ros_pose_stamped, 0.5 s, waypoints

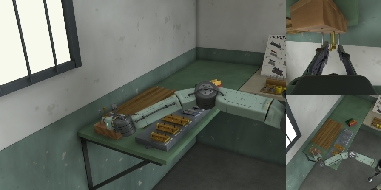R 1030 178 100, 84 -48 -26, 49 87 1, 28. Base. Camera 94 1171 768, 54 -75 -38, -82 -56 -6
pose: {position: {x: 1.0305, y: 0.1781, z: 0.0998}, orientation: {x: 0.206, y: 0.766, z: -0.152, w: 0.590}}
gripper: {position: 0.0284}
base: {forward: 0.0000, left: 0.0000, turn_left: 0.000}

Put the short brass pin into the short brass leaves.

pose: {position: {x: 1.0412, y: 0.1722, z: 0.0966}, orientation: {x: 0.204, y: 0.766, z: -0.152, w: 0.591}}
base: {forward: -0.0003, left: 0.0003, turn_left: 0.000}
